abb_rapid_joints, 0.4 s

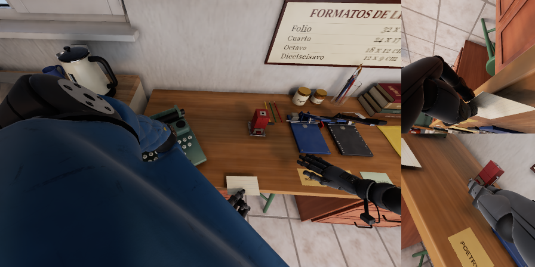R joints 79 7 -148 43 -151 -39 -117, 562 -64 855, 4 19 -98, 18 96 19, 28, tips 58 103 74, 33 142 97, 6 153 102, -22 144 97. L joints 34 25 -113 100 -38 -78 -32, 333 97 815, 99 16 -1, -7 51 86, 0, tips 16 -39 124, 24 -50 125, 6 -44 74, -13 -40 66. Torso joints 480. Camera 78 56 1476, 40 45 -80, 75 -66 0
T_ROB_R: MoveAbsJ [79.1,6.7,-147.6,42.7,-150.6,-39.1,-116.8], vmax, fine, tool0;
T_ROB_R: g_MoveTo 28.1;
T_ROB_R: Set_thumb [57.5,103.1,73.7];
T_ROB_R: Set_index [33.3,142.4,96.8];
T_ROB_R: Set_middle [5.6,153.0,101.5];
T_ROB_R: Set_ring [-21.9,144.0,96.9];
T_ROB_L: MoveAbsJ [33.7,25.1,-113.2,99.5,-38.4,-78.5,-32.1], vmax, fine, tool0;
T_ROB_L: g_MoveTo 0.0;
T_ROB_L: Set_thumb [16.4,-38.8,123.5];
T_ROB_L: Set_index [23.7,-49.7,124.7];
T_ROB_L: Set_middle [5.6,-44.0,74.1];
T_ROB_L: Set_ring [-13.1,-40.3,65.5];
Set_torso [480.4];

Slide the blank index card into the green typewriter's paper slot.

T_ROB_R: g_MoveTo 28.0;
T_ROB_R: Set_thumb [57.4,103.2,73.8];
T_ROB_R: Set_middle [5.6,153.0,101.6];
T_ROB_R: Set_ring [-21.9,143.9,97.1];
T_ROB_L: MoveAbsJ [34.6,26.4,-112.5,104.1,-37.6,-80.4,-34.7], vmax, fine, tool0;
T_ROB_L: g_MoveTo 0.4;
T_ROB_L: Set_thumb [17.7,-48.1,119.8];
T_ROB_L: Set_index [22.8,-39.1,120.1];
T_ROB_L: Set_middle [5.6,-44.0,69.1];
T_ROB_L: Set_ring [-13.2,-40.3,61.4];
